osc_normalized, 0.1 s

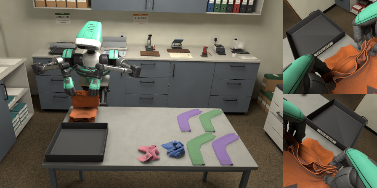R 505 -68 192, -30 18 -94, 95 17 -27, 3, tips 16 39 124, 21 57 126, 4 57 125, -13 50 122, -27 52 109. L 504 59 190, -30 -18 -94, -95 17 27, 2, tips 14 -40 123, 19 -57 125, 4 -56 126, -12 -51 122, -28 -52 109. Base. Camera 2177 364 1012, -90 4 -44, 3 100 3

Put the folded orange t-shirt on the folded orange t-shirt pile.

[0.037, 0.000, -0.024, -0.005, 0.027, 0.000, 1.00, 0.000, 0.000, 0.000, 0.000, 0.000, 0.000, 0.000, 0.000, 0.000, 0.000, 0.000, 0.000, 0.000, 0.000, 0.000, 0.043, 0.001, -0.023, 0.003, 0.028, -0.002, 1.00, 0.000, 0.000, 0.000, 0.000, 0.000, 0.000, 0.000, 0.000, 0.000, 0.000, 0.000, 0.000, 0.000, 0.000, 0.000, 0.000, 0.000, 0.000]
